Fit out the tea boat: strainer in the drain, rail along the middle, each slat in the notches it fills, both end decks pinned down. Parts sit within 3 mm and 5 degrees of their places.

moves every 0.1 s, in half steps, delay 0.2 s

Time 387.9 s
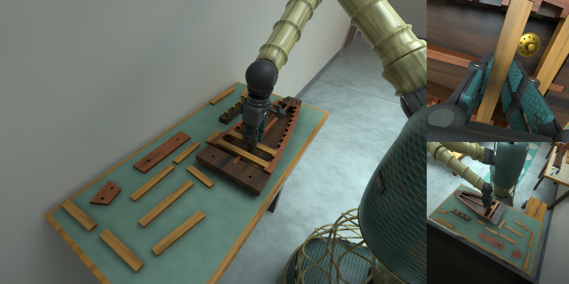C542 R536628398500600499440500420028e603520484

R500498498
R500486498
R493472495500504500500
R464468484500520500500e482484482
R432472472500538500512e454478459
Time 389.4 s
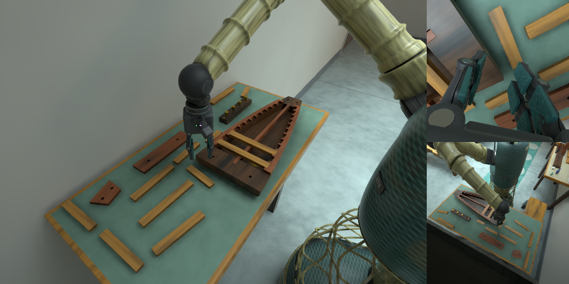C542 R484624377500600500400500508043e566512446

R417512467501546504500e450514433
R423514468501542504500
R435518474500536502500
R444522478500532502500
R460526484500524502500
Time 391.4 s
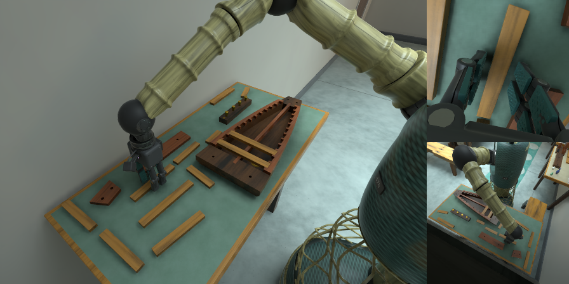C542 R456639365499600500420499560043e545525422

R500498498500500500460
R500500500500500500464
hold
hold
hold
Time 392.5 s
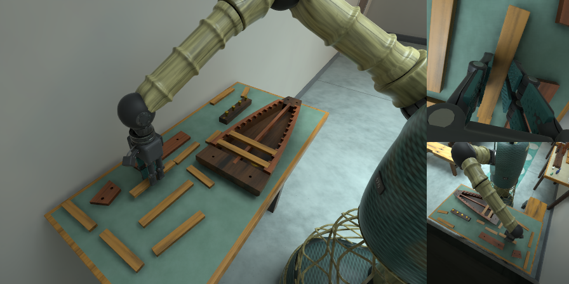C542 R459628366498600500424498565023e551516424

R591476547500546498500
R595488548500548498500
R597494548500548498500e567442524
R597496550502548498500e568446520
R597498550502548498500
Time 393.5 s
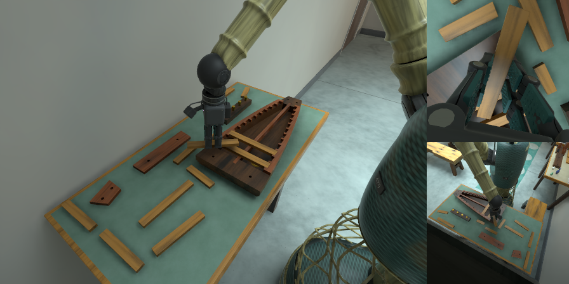C542 R510620393498600500503500600023e591483434

R595496550502548498500e574458492
R593498547500546498500
R585502542500542498500
R574506537502538498500
R558512528502530498500
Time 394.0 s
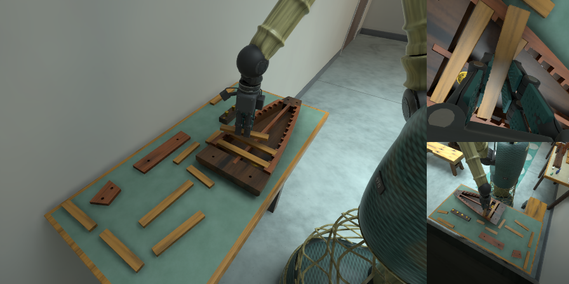C542 R535620406498600500545501589023e611472433

R539516520502520500500
R522516514502512500500
R510512506
R502506500
R502502500500500500500
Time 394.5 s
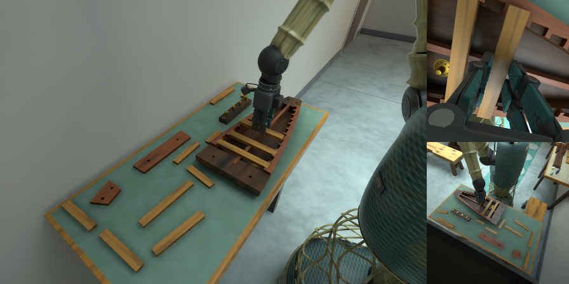C542 R545623411499600501560500580023e614469429

hold
R500500498
hold
hold
R500500500
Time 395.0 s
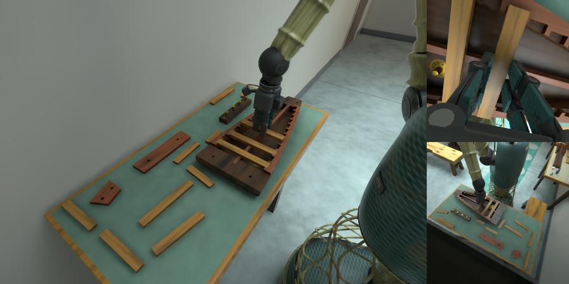C542 R545624411499600501560500580023e614469428

R500504500
R500506500
R500508500
R500510500
R500510500
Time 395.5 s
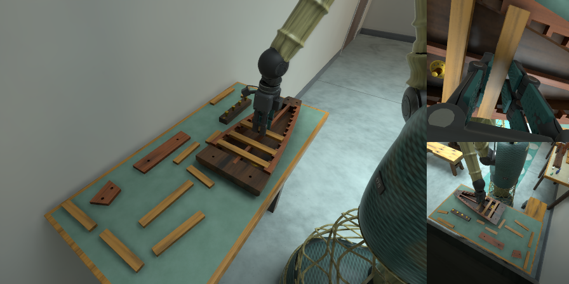C542 R545625411499600501560500580023e613470428

R500510498
R500510498
R500508500
hold
hold
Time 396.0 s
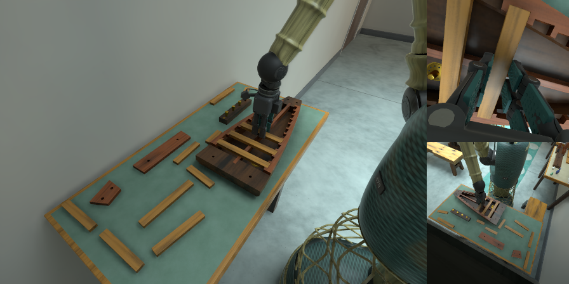C542 R545628411499600501560500580023e610470427

hold
R500500498500500500510
R500500498500500500507
hold
hold
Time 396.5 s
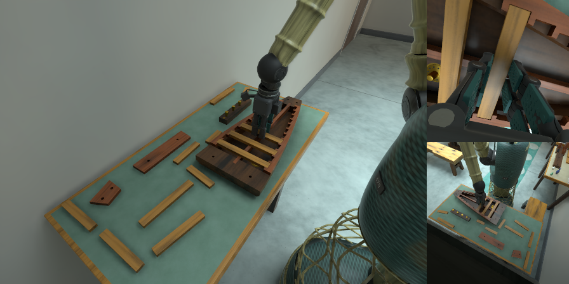C542 R545628411499600501560500580031e609470427

R500492500e510500510
R500476500
R487464487
R463456463
R442464441500500500512
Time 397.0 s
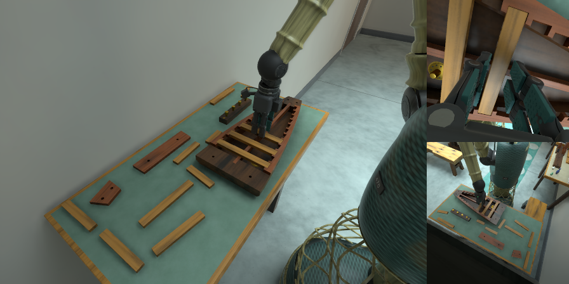C542 R543623409499600501560500580031e613470428

R428484428e447506465
R421500423e428516461
R419508424e424520455
R421510421e426522453
R423510421e430524452
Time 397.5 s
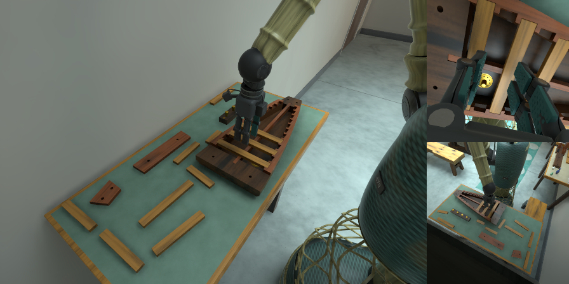C542 R525620391499600501560499580043e599471417

R421510421e432528452
R419510422e434530453
R421510421500498500500e436532451
R421510423e438534450
R421508423e442536452
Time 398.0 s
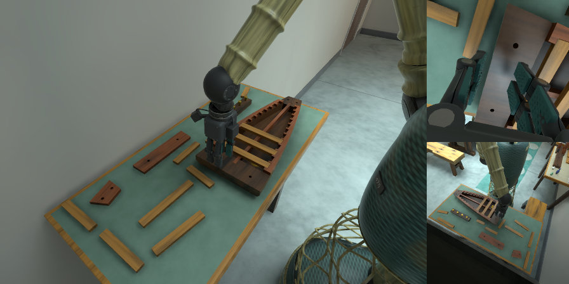C542 R501622367500600502560498580043e580479403

R421508421498500502500e444538451
R421510421e443540449
R421510421e445544449
R421510423e447548448
R421510423e449550448
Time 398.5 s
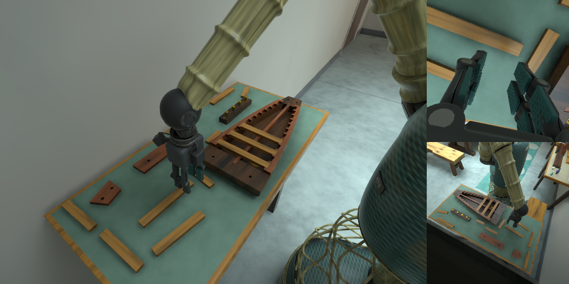C542 R481624348500600502560499580043e564490389

R424510425e452552449
R426510426
R429510430e455558457
R432512433498498502500e452566478
R437514440e451572493
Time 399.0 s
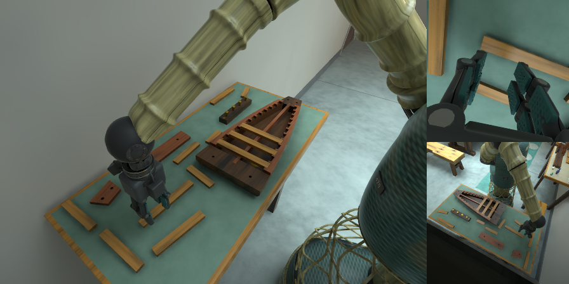C542 R461627327500600502560499580043e551506375

R443516449e454572496
R453516457e463562492
R466518467e470552496
R479518478e478540501
R488516490e488524501
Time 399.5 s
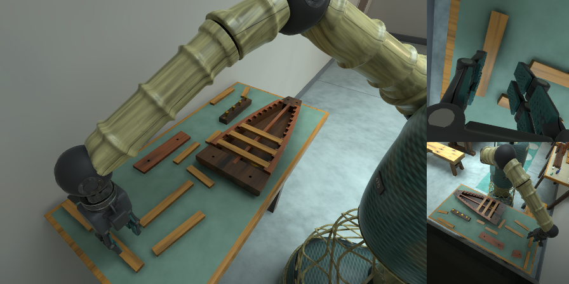C542 R446631313500600501559499581043e539524372

R495510495e494512499
hold
hold
hold
hold
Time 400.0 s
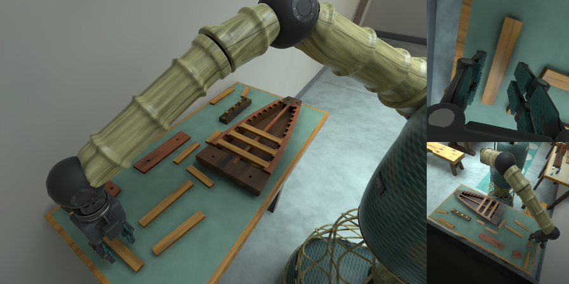C542 R445633312499600501559500581043e538528372

R500500500
R500500502
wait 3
R502512500
R502522500
R500526498
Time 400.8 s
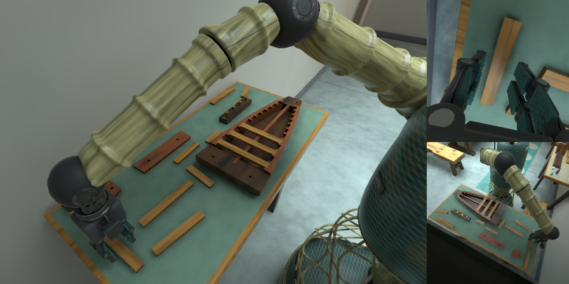C542 R445634312499600501559500581043e537528372

R500522498
R502512500
hold
hold
R500500500500500500460
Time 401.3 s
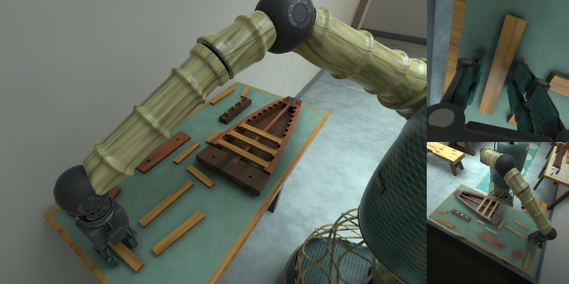C542 R446639312499600501559500581043e536530372

R500500500500500500460
R500500500500500500461
hold
hold
hold
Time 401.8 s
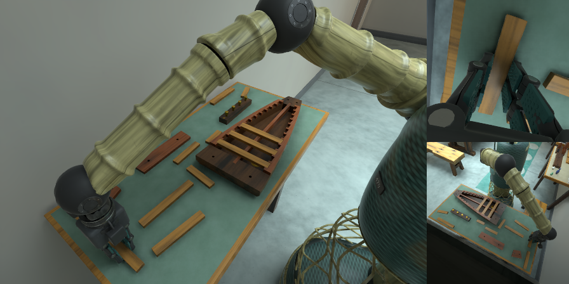C542 R446639312499600501559500581023e536530372

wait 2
R500484500
R503466505
R519444520
R537434537e530436542
R556444557e538426559
R572468572e544428566
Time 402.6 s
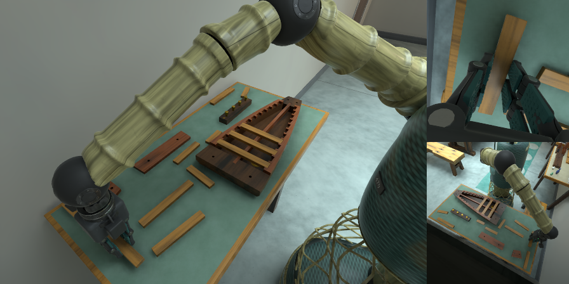C542 R450628316498600501559500581023e541520377

R577486577e546434570
R580492581e546442568
R580494581e548446567
R579496579e549450565
R580496581e551454562
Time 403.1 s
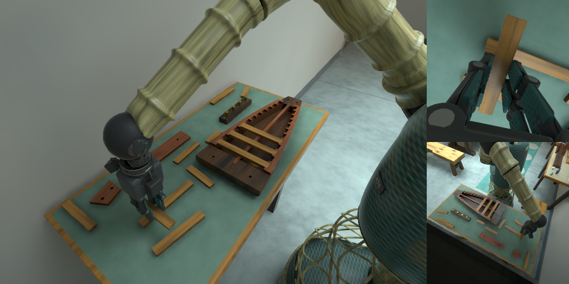C542 R470624337498600501559501581023e554502395

R580496581e553458562
R580496581e555460562
R582496580e557462561
R582494580502502498500e558466559
R580494581e562468558
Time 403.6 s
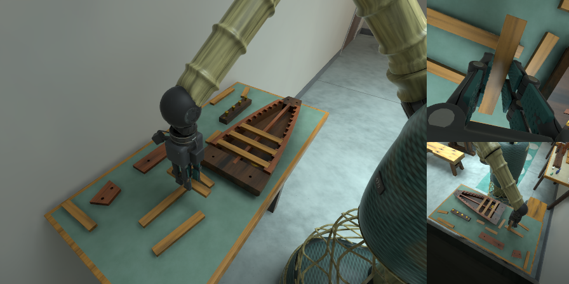C542 R489623357498600501559501581023e569490412

R577496579e562472558
R579496579e566474557
R580496581e570476556
R580496581e572480558
R577496579e574482557
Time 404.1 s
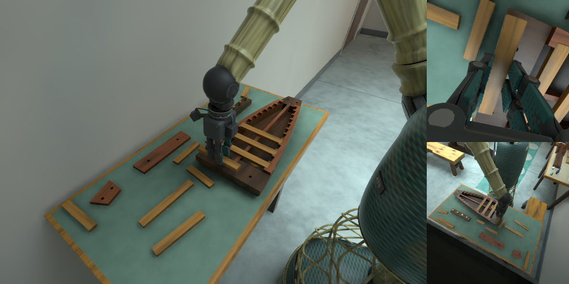C542 R513621381499600501560500580023e588482428

R579496579e578484554
R580494581e582488555
R579494579e584490553
R577496577e586494553
R574498576
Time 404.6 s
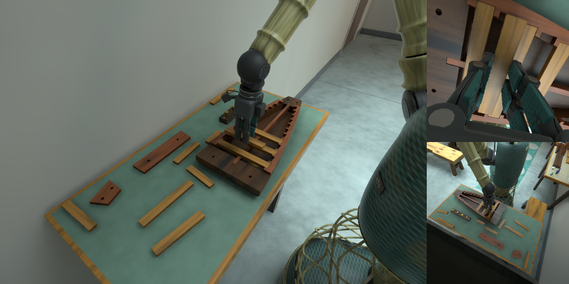C542 R533620401499600500560500580023e610478445

R569502571
R563504564502502498500e572504537
R548510549
R535516535
R518516518
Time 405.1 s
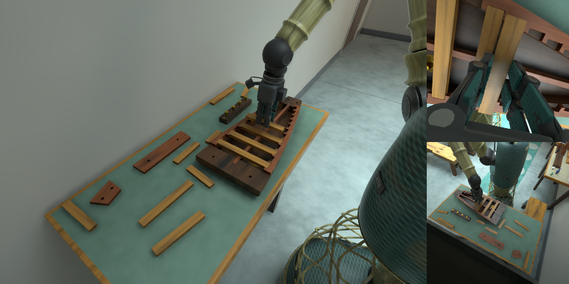C542 R552621420499600500560501580023e631479456

R508512506500500500500
R503508503
hold
hold
hold
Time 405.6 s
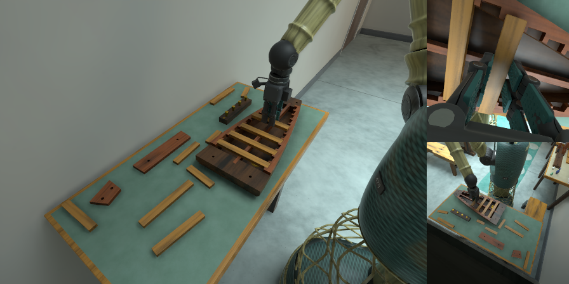C542 R555624424499600500560500580023e631480457

hold
hold
R500502500
R500504500
R500508500
R500510500
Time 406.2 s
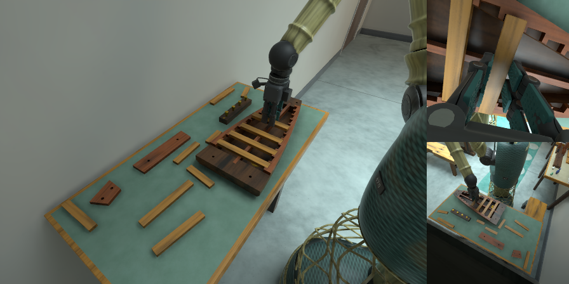C542 R555625424499600500560500580023e631480457

R500510498
R500510500
R500512500e489504505
R500510500e491504504
Re494502499
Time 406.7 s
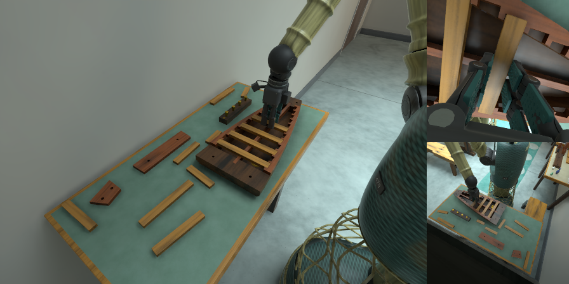C542 R555628424499600500560500580023e628480457

hold
hold
R502500500500500500510
R502500500500500500507
hold
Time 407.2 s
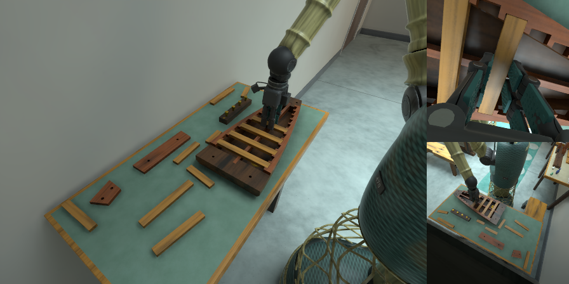C542 R555629424499600500560500580027e627480457

hold
R498492498
R498478498
R480468492502486500500
R446464479500466500500e486518520
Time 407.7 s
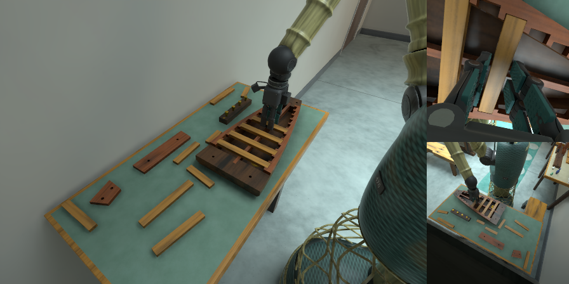C542 R555626424499600500560500580031e629480457

R418474471500452500512e457532528
R405488470500446500500e431538524
R402496467500442500500e420540516
R402498465500440500500e419542512
R402498465498440500500e420544508
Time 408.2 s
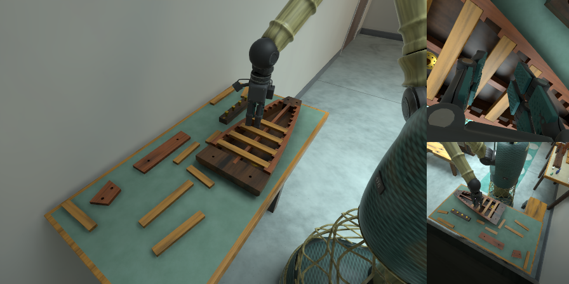C542 R531620416500600501515499599043e616488462

R400500465498440502500e421544503
R400500465500442502500e420544500
R402500465500442502500
R402500465498440502500
R404502464498442502500
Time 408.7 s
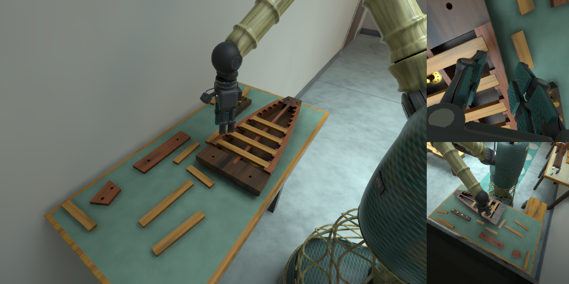C542 R507620407500600501465499594043e593500462

R409508467500446502500e428550488
R420518471500452502500e433550486
R434530478498460502500
R453540484498470502500
R471542488500482502500
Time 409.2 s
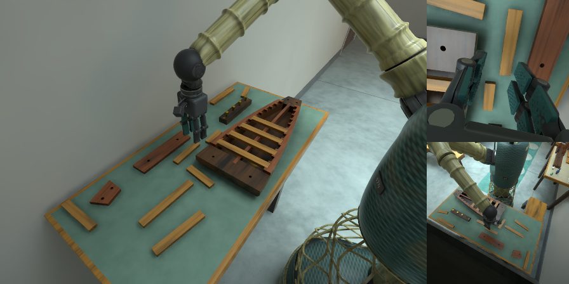C542 R484623399500600500425500566043e574513458

R484540493500490502500
R493532497
R498522500
R500512500
hold
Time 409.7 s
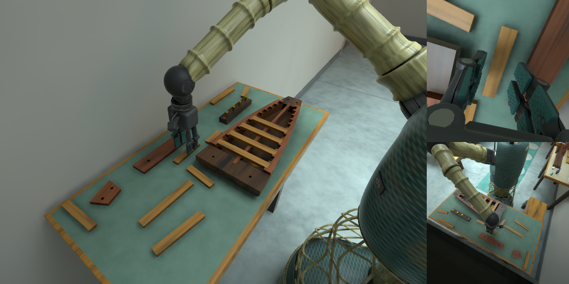C542 R479633398499600500419499559043e568518455

hold
hold
R500510500e497510505
R500522500
R500526500
R500522498
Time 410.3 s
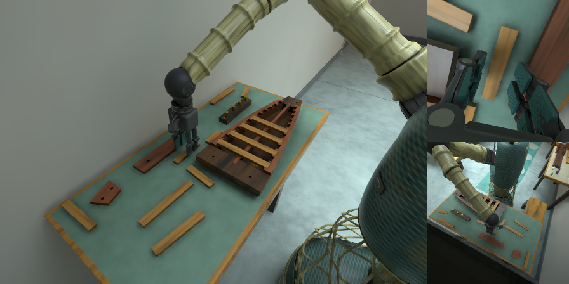C542 R479636398499600500419499559043e567520456

hold
R500504500
R500500500500500500460
R500500500500500500460
R500500500500500500460
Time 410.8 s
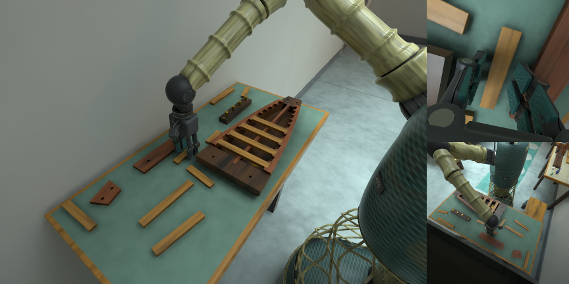C542 R479639398499600500419499559043e566521455

hold
hold
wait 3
R502484500
R504466501500498500500
R516440507500490500500e531478518
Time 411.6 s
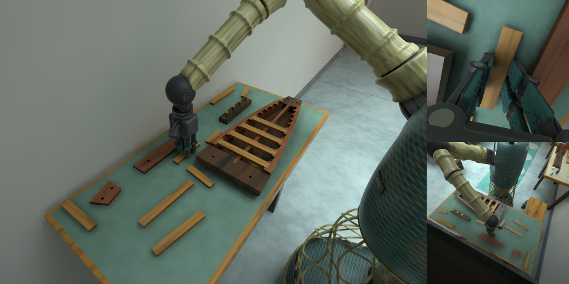C542 R479637398499600500419499559023e566521456

R534426513500482500500e550472532
R561434527500470500500e566474547
R582454537500458500500e580486562
R594474543500452498500e583498569
R598486544502450498500e583508569
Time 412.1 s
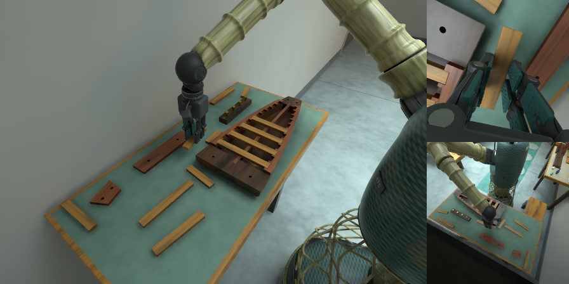C542 R492622403498600500408498539023e582514466

R598490544502448498500e587514569
R600492545502448498500e591520568
R600494545502448498500
R600494545500448498500
R598494544500450498500
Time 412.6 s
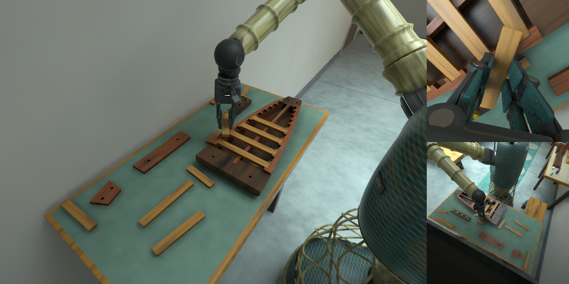C542 R522619417498600500401498486023e607518486

R598494544502450498500e601544557
R596494542502450498500e602552553
R591496541502452498500e601556547
R586500538502456498500e595560540
R577504534502460498500e587562534
